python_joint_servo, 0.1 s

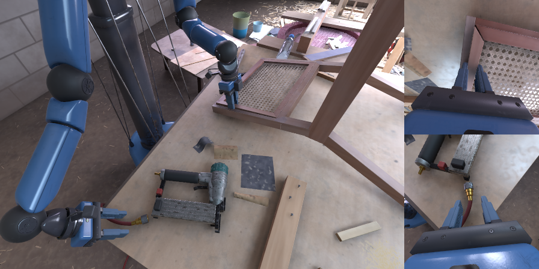R joints 72 26 45 34 -93 55, 323 -568 46, 43 47 -77, 74 -68 0, 44. L joints -33 -1 96 -6 -84 25, 418 19 71, 21 -2 -98, 14 99 1, 20. Torso joints 720. Camera 629 -612 647, -33 56 -76, 88 47 -3
right.servo_j([1.261, 0.455, 0.788, 0.592, -1.625, 0.967])
right.gripper.move(0.044)
left.servo_j([-0.583, -0.019, 1.672, -0.099, -1.468, 0.442])
left.gripper.move(0.020)
torso.move(0.720)

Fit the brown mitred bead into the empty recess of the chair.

right.servo_j([1.262, 0.457, 0.785, 0.592, -1.624, 0.966])
left.servo_j([-0.590, -0.030, 1.674, -0.109, -1.437, 0.452])
left.gripper.move(0.000)
